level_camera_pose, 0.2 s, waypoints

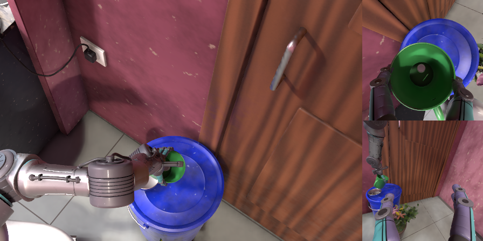R -182 1138 11, 90 7 43, 43 -27 -86, 83, tips 0 -50 96, 8 49 97, -8 49 97. L 27 1330 446, 33 91 24, -9 28 -96, 77, tips 0 44 97, 8 -45 97, -8 -43 97. Camera 1883, 4 92 40, 100 -5 0
R454785253590507543543473414083t500500500i500500500m500500500 L507833362533591524491528404077t500500500i500500500m500500500

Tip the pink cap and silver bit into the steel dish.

L501833365524591534486538409062t500484503i500517503m500514502
